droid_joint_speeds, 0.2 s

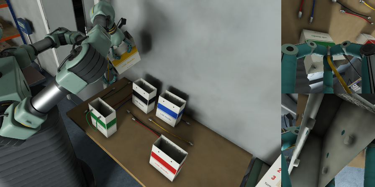R joints 130 15 -102 82 -95 88 -48, 563 3 1340, 42 20 -89, 2 -98 -22, 64, tips 0 -50 146, 31 18 145, -26 22 145. L joints 89 38 -84 105 -107 82 24, 512 73 1091, 9 -45 -89, 94 -26 23, 7, tips 0 12 132, 9 -6 132, -9 -6 132. Torso joints 453. Base. Camera 227 -730 1801, 40 62 -68, 87 -49 6

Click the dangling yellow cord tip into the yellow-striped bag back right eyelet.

[0.00, 0.00, 0.00, 0.00, 0.00, 0.00, 0.00, 0.66, 0.000, 0.000, 0.000, 0.000, 0.000, 0.000, 0.000, 0.000, 0.000, 0.00, 0.05, 0.02, 0.02, 0.03, -0.02, -0.07, 1.00, 0.000, 0.000, 0.000, 0.000, 0.000, 0.000, 0.000, 0.000, 0.000, 0.000, 0.000, 0.000, 0.00]
